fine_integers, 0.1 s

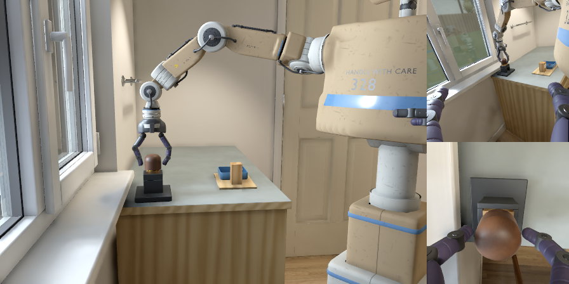R 334 -669 124, 0 0 -100, -81 58 0, 64, tips 0 -41 146, 0 40 147. L 270 106 321, 11 -99 -7, -98 -10 -18, 126, tips 0 75 146, 0 -74 147. Base. Camera 1037 348 389, -69 -71 -16, -72 70 0
33397,-66900,12373,-14388,27890,-36,6385,0,-4063,14570,0,3982,14667,26967,10592,32146,12585,-13525,13825,12610,0,7457,14601,0,-7410,14652,0,0,0

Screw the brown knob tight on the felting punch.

33435,-66933,12376,-20705,23578,1,6391,0,-4063,14564,0,3945,14665,26968,10584,32164,12573,-13527,13843,12610,0,7458,14600,0,-7410,14652,15,2,2
